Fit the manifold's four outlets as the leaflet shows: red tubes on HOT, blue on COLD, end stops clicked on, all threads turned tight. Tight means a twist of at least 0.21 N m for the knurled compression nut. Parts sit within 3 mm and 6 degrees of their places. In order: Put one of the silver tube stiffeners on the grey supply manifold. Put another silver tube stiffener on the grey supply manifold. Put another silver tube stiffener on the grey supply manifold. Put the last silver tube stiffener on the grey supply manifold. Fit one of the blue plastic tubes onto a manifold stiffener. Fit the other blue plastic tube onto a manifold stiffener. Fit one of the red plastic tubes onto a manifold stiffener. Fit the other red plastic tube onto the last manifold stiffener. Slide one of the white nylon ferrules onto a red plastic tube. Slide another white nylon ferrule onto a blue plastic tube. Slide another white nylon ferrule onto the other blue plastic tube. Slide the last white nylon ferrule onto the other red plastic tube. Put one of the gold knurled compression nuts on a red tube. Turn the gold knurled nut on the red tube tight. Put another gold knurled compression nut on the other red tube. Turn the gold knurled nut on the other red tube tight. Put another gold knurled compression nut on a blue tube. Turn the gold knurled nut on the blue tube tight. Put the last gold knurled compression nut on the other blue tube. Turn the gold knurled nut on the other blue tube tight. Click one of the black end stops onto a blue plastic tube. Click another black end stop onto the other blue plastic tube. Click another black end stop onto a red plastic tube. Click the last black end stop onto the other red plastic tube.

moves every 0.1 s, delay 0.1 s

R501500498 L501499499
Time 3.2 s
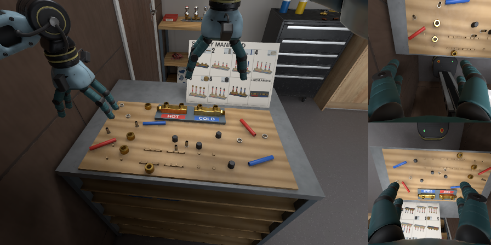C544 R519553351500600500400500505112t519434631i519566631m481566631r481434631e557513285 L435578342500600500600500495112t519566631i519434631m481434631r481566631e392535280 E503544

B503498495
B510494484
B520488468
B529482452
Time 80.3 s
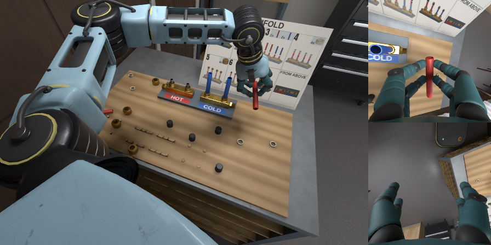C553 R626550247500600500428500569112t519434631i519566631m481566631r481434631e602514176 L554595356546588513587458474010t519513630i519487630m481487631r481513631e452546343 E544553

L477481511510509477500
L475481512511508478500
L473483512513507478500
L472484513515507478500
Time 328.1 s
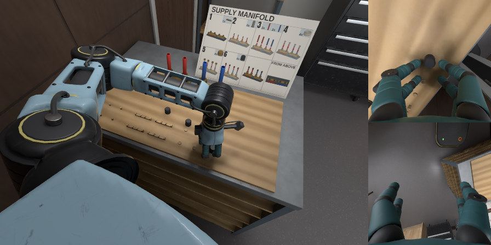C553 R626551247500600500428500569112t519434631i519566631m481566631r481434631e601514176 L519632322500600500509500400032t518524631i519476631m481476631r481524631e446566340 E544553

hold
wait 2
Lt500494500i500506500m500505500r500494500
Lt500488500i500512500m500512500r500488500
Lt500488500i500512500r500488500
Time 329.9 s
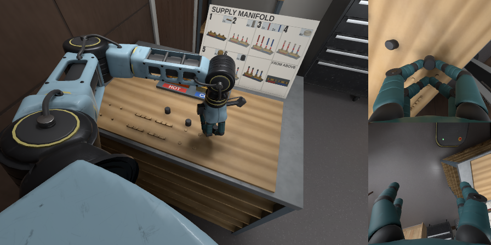C553 R626550247500600500428500569112t519434631i519566631m481566631r481434631e601514176 L521619336500600500521500402016t518516630i519483631m481494627r481505626e445560341 E544553

L509454560501478500500
L509455561501478500500
L509456561501478500500
L509459561501478500500
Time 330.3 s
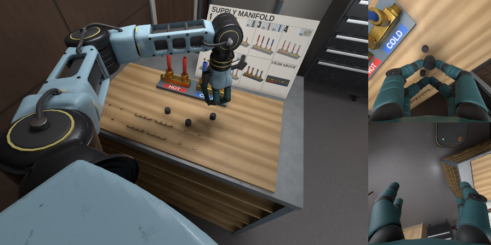C553 R626550247500600500428500569112t519434631i519566631m481566631r481434631e601514176 L525603358500600499547499411016t518516630i519483631m481494627r481505626e451555343 E544553

L509464558501481500500
L508471552501485500500
L506481541501490500500
L504491530
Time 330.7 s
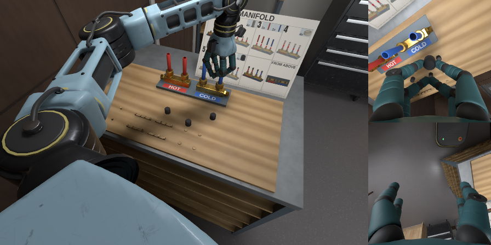C553 R626550247500600500428500569112t519434631i519566631m481566631r481434631e601514176 L528592376500600498563499423016t518516630i519483631m481494627r481505626e462551343 E544553

L501498517
L500500508
hold
L499500500502500500500
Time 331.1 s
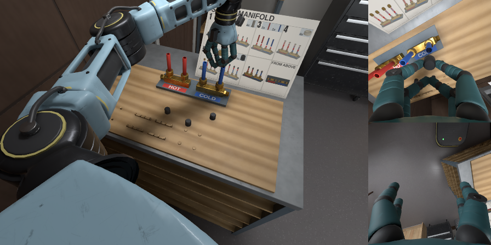C553 R626550247500600500428500569112t519434631i519566631m481566631r481434631e601514176 L529591382500600499566499425016t518516630i519483631m481494627r481505626e464550343 E544553

hold
hold
hold
L503501503
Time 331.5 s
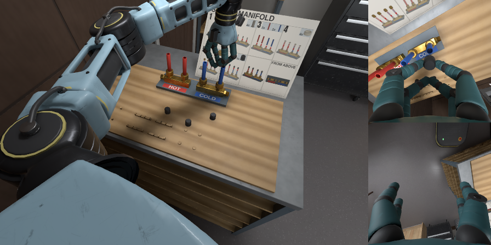C553 R626550247500600500428500569112t519434631i519566631m481566631r481434631e601514176 L529591383500600500566500425016t518516630i519483631m481494627r481505626e464550343 E544553

L507502505
L509503507
L509504506
L506505504
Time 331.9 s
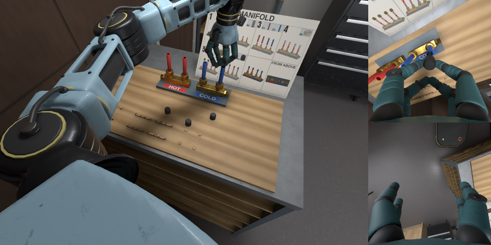C553 R626550247500600500428500569112t519434631i519566631m481566631r481434631e601514176 L531592384500600500566500425016t518516630i519483631m481494627r481505626e468550343 E544553

L503506502
L500506500
L499506500
L499506499
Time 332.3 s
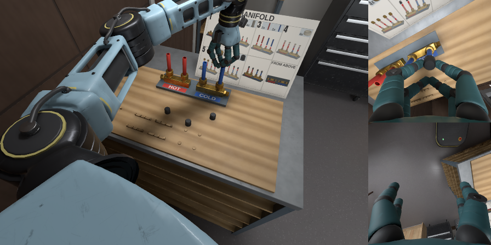C553 R626550247500600500428500569112t519434631i519566631m481566631r481434631e601514176 L532594385500600500566500425016t518516630i519483631m481494627r481505626e469551343 E544553

L499506499
L499507499
L499507499
L499508499
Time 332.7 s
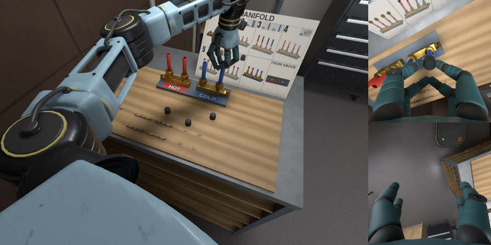C553 R626550247500600500428500569112t519434631i519566631m481566631r481434631e601514176 L532596385500600500566500425016t518516630i519483631m481494627r481505626e469552343 E544553

L499509499
L499509499
L499509499
L499507499
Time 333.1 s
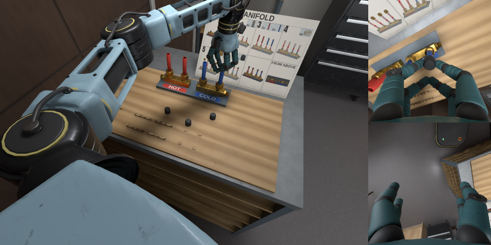C553 R626550247500600500428500569112t519434631i519566631m481566631r481434631e601514176 L532599385500600500566500425016t518516630i519483631m481494627r481505626e469553343 E544553

L499508500
Lt501483493i499529485
hold
hold
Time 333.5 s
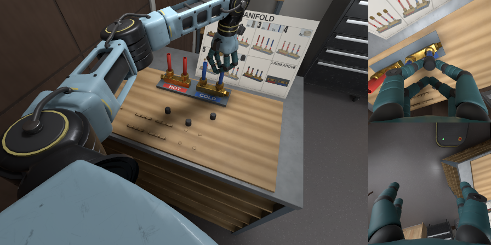C553 R626551247500600500428500569112t519434631i519566631m481566631r481434631e601514177 L532599386501600501566500425016t518516630i519483631m481494627r481505626e469553343 E544553

L499503500t500491497i500515494m500508496r500493496
L499500500t499500500i500499500m500501500r500501500
Lt500502500i500498500m500498500r500502500
L499498500499501501500t500504500i500496500m500496500r500503500
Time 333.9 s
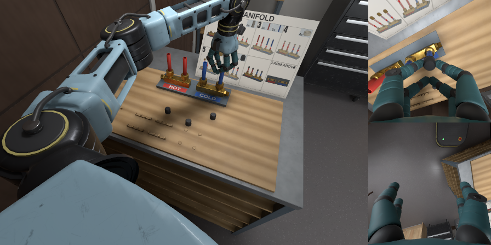C553 R626551247500600500428500569112t519434631i519566631m481566631r481434631e601514177 L532599386500600501566500425019t518517630i519482631m481493627r481506627e469553343 E544553

L499488499t500506500i500494500m500490501r500510501
L499476498499500500500t500507500m500488502r500513503
L498467496t500503501i500497500m500489503r500512504
L497466493m500492503r500509503
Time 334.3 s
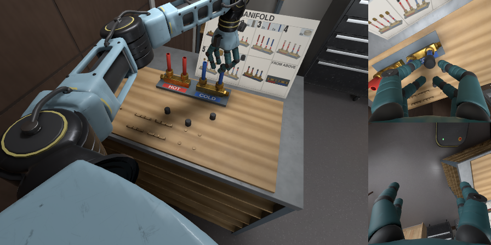C553 R626550246500600500428500569112t519434631i519566631m481566631r481434631e601514176 L532594385500600500565500424032t518524630i519476631m481482629r481518629e469551343 E544553

L496474487m500495502
L494487480m500497501r500504501
L492507471
L489526464500500500500
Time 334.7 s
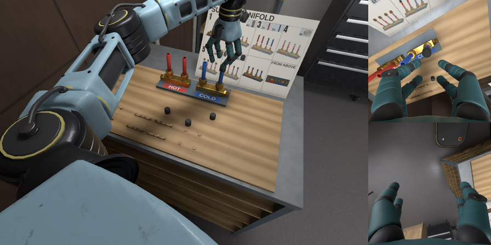C553 R626550247500600500428500569112t519434631i519566631m481566631r481434631e601514176 L531588380500600500566500425031t518524631i519476631m481477631r481523631e465550343 E544553

L488543460m500499500
L488554458
L488561459
L489563460
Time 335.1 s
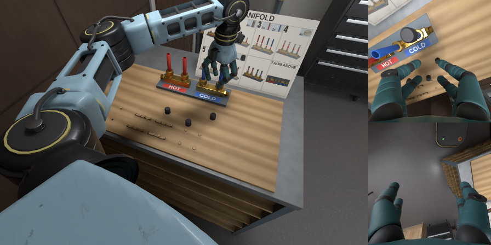C553 R626550247500600500428500569112t519434631i519566631m481566631r481434631e601514176 L528603368500600501566501425031t518524631i519476631m481476631r481524631e455556343 E544553

L489560464
L491553468
L493542476e491510497
L495531483
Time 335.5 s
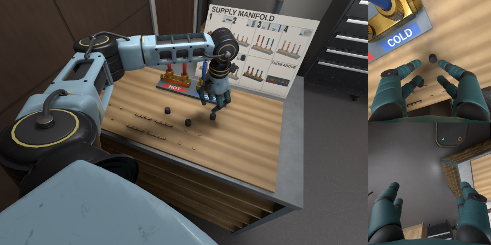C553 R626550247500600500428500569112t519434631i519566631m481566631r481434631e601514176 L525619359500600500566500425031t518524631i519476631m481476631r481524631e451561342 E544553

L497518490
L498509495
hold
hold
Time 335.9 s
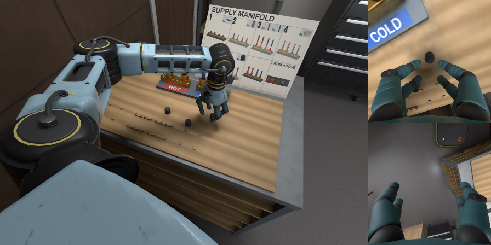C553 R626551247500600500428500569112t519434631i519566631m481566631r481434631e601514176 L524626356500600500566500425031t518524631i519476631m481476631r481524631e449563341 E544553

L499500499
hold
L499501499
L499505499
L499510499
L499514500
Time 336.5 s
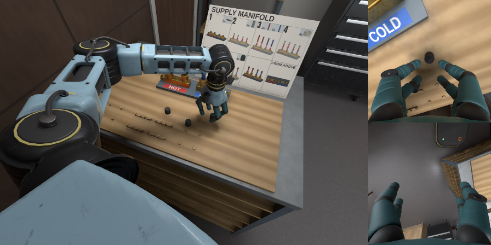C553 R626551247500600500428500569112t519434631i519566631m481566631r481434631e601514176 L524627356500600500566500425031t518524631i519476631m481476631r481524631e449563341 E544553

L500516500
L500514500
L499510499
L499506499
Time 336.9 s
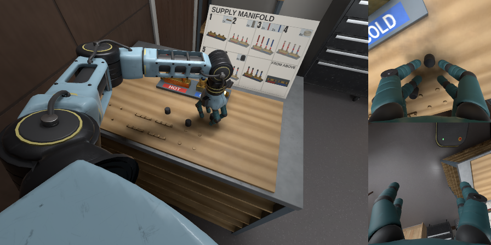C553 R626551247500600500428500569112t519434631i519566631m481566631r481434631e601514176 L524631356500600500566500425031t518524631i519476631m481476631r481524631e450565341 E544553

hold
hold
hold
hold
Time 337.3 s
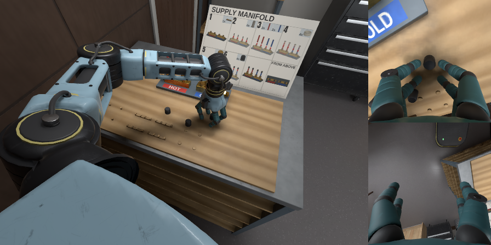C553 R626551247500600500428500569112t519434631i519566631m481566631r481434631e601514176 L524633356500600500566500425031t518524631i519476631m481476631r481524631e450565341 E544553

Lt500488500i500511500m500512500r500488500
hold
Lt500489500i500511500m500511500r500489500
Lt500496498i500507498m500505498r500495498
Lt500490494i500518492m500513493r500487493
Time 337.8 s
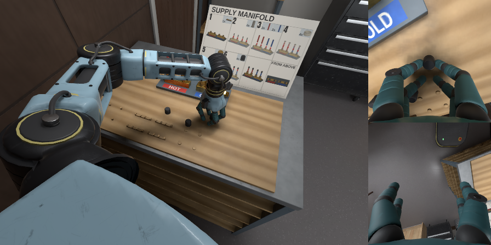C553 R626551247500600500428500569112t519434631i519566631m481566631r481434631e601514176 L524633356500600500566500425019t518516632i519481632m481487631r481513631e450565341 E544553

Lt501483490i500528485m500521487r500479487
L499495500i500528485
L499487502t500481492i500529485m500516491r500483491
L497476508500499500500
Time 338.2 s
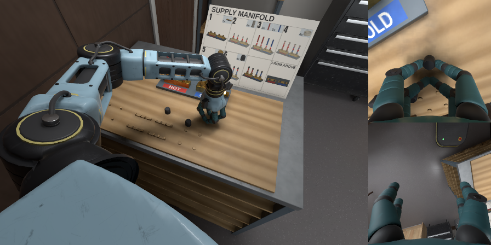C553 R626551247500600500428500569112t519434631i519566631m481566631r481434631e601514176 L524633356500600500566500425016t519515630i519483631m481495626r481505627e450565341 E544553

L494467516500498500500
L491458525500496500500
L489452532500493500500
L488447537500491500500
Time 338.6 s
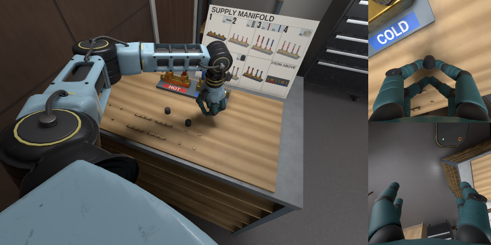C553 R626551247500600500428500569112t519434631i519566631m481566631r481434631e601514176 L523622361500600500568500426016t518515630i519483631m481494627r481505627e448561342 E544553

L487446538500491500500
L487446539500491500500
L487446539500491500500
L487451538500492501500
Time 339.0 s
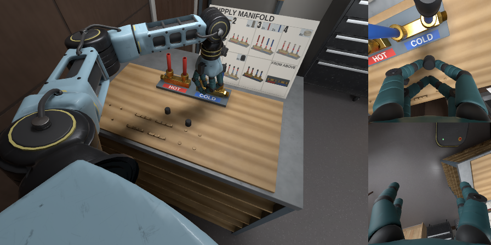C553 R626551247500600500428500569112t519434631i519566631m481566631r481434631e601514176 L519605374501600499575499434016t518515630i519483631m481494627r481505627e449556342 E544553

L488457535501493501500
L489468530501495501500
L492481523
L494492515
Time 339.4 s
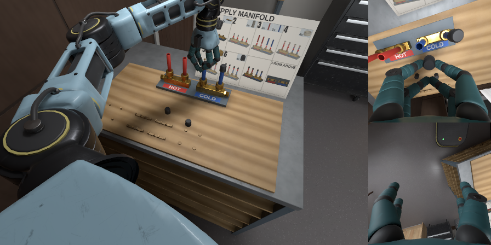C553 R626551247500600500428500569112t519434631i519566631m481566631r481434631e601514176 L516593384500600499579499439016t518515630i519483631m481494627r481505627e452552343 E544553

hold
hold
hold
L499499500
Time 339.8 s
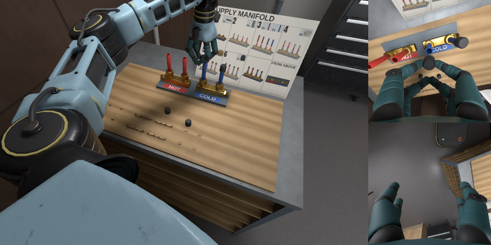C553 R626551247500600500428500569112t519434631i519566631m481566631r481434631e601514176 L514591388500600500580500440016t518515630i519483631m481494627r481505627e454551343 E544553

hold
L499499499
L501500501
L503501504
L506502507
L507503508
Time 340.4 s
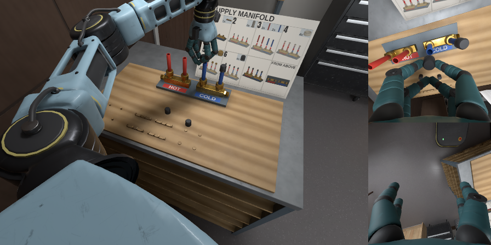C553 R626551247500600500428500569112t519434631i519566631m481566631r481434631e601514176 L514591389500600500580500440016t518515630i519483631m481494627r481505627e454551343 E544553

L506504507t500482493i500530484
L503505504
L501506501
L499506500
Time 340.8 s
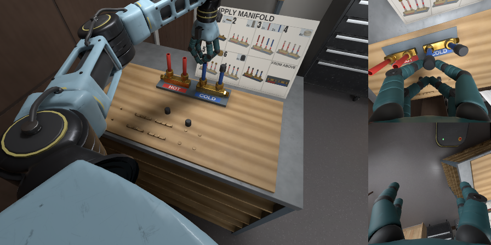C553 R626551247500600500428500569112t519434631i519566631m481566631r481434631e601514176 L517593391500600500580500440016t518516630i519483631m481494627r481505627e458551343 E544553

L499506499
L499506499
L499506499
L499507499
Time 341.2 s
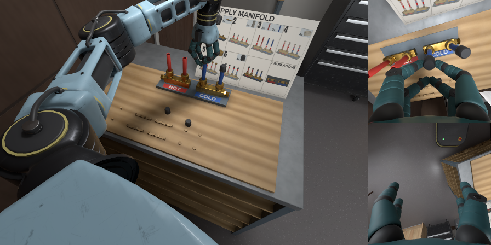C553 R626551247500600500428500569112t519434631i519566631m481566631r481434631e601514176 L517595391500600500580500440016t518516631i519483631m481494627r481505627e458552343 E544553

L499508499
L499509499
L499509499
L499509499
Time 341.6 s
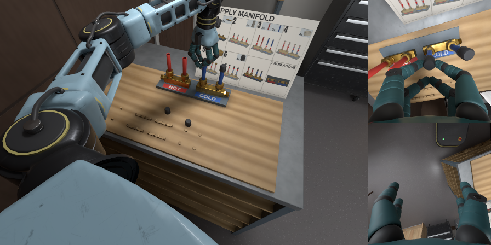C553 R626551247500600500428500569112t519434631i519566631m481566631r481434631e601514176 L517598391500600500580500440016t518516631i519483631m481494627r481505627e458553343 E544553

L499508499
L499508499
hold
hold
